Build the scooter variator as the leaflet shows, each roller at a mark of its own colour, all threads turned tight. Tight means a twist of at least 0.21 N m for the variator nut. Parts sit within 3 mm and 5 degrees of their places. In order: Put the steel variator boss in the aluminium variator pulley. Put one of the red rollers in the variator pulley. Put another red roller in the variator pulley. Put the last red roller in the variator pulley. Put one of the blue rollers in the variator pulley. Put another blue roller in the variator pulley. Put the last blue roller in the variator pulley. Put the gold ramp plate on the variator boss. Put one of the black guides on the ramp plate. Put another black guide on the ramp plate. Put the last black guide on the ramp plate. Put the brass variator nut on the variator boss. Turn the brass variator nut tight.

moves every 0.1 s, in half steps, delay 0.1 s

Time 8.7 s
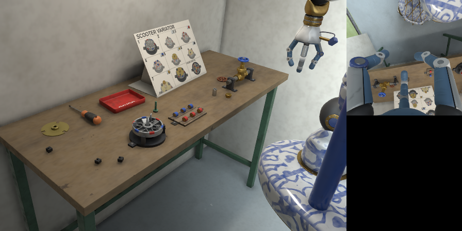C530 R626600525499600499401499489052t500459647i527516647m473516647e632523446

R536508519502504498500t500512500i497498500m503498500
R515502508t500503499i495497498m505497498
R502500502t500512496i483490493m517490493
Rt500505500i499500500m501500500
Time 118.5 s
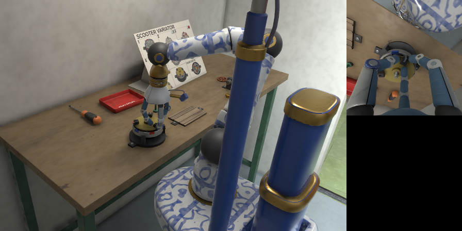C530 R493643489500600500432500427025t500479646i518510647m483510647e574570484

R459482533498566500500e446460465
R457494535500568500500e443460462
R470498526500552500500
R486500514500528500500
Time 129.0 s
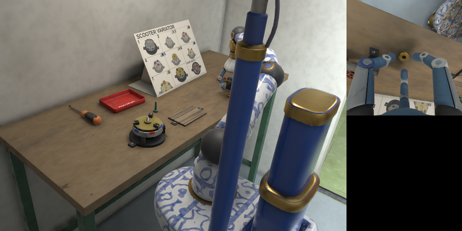C530 R575655586500600500422500438044t500470646i526515647m474515647e590604507

hold
R500502500
R500514500
R498530502
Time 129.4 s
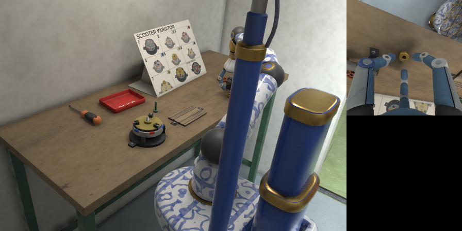C530 R575656586500600500422500438044t500470646i526515647m474515647e590605507

R498536502
R500532502
R500518500500500502500
R500506500
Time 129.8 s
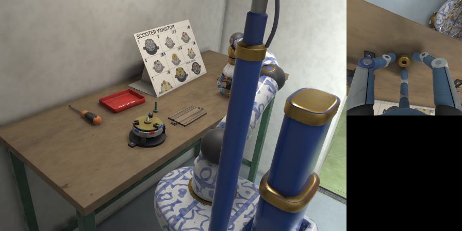C530 R575663586500600500422500438044t500470646i526515647m474515647e591607507

hold
Rt500502500i497498500m503498500
Rt500508500i492496500m508496500
Rt500511500i489494500m511494500
Rt500511500i493496500m507496500
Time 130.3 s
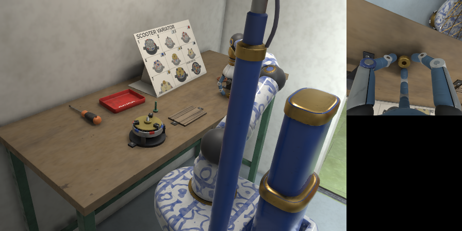C530 R575663586499600500422500438030t500477646i520511647m480512647e591607507

Rt500505500i495497499m505497499
Rt500501499m503498498
Rt500503498i492495496m508495496
Rt500507496i488492493m511493494
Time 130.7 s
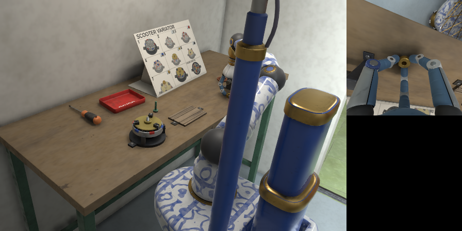C530 R575663586499600500422500438024t500479647i517510647m483510647e591607507

Ri490494495m509495496
Rt500506497i492495496m507497497
hold
hold
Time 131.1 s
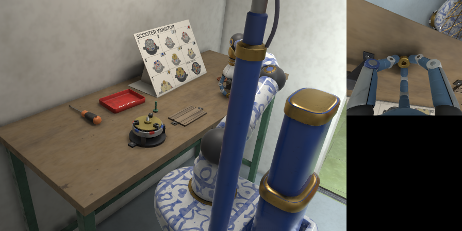C530 R575663586499600500422500438023t500479646i517510646m484509646e591607507

R500480498
R499454496
R488424486500494500500
R475404476500488500500
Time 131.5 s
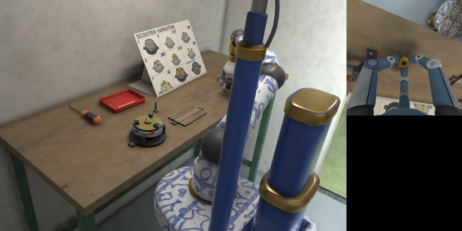C530 R574654585499600500423500437023t500479646i517510646m484509646e590603506

R455400456500480500500t500507497i490494495m509495496
R438414437500472500500t500508497i489494495
R422448421500464498500m510494495
R409476411498460500500i489493495e520472456
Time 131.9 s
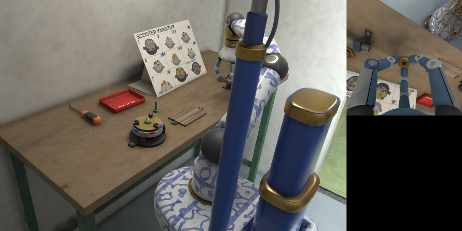C530 R562637573500600501436501423023t500480646i517510646m484509646e590593498

R404494404498458500500e521482462
R404500404498456502500
R404502404498456502500
R404502404498456502500
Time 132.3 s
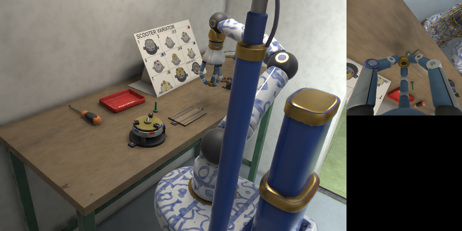C530 R543636554500600501462501407023t500479646i517509647m484509646e593589491

R402502402498456500500
R402502404498456502500e489494505
R404500404498456502500e484496514
R404500404498456502500e475494519
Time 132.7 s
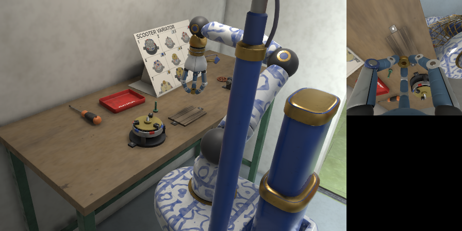C530 R523636534501600501493501400023t500479646i517509647m484509646e591586491

R404502402498456502500
R402502404496456501500
R404500404498456502500
R404500404498456502500e437484532
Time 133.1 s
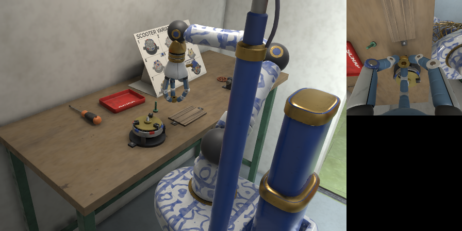C530 R503636514501600501524501403023t500479646i517509647m484509646e581582495

R407500407498458502500e431486533
R416504416498462502500e430486527
R439512441498472502500
R466520465498484502500
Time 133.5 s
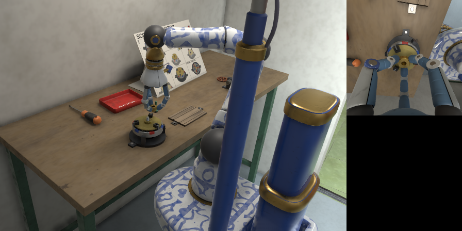C530 R487637498501600501548501413023t500479646i517509647m484509646e568579500

R486516486
R495506495
hold
hold
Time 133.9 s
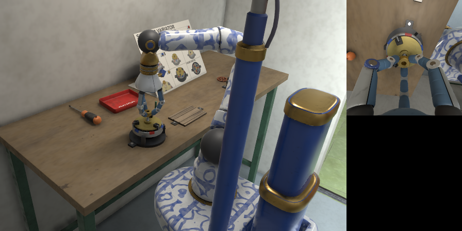C530 R485639496500600500551500414023t500479646i517509647m484509646e566579501

R500508498
R500518498
R500522498
R500520500
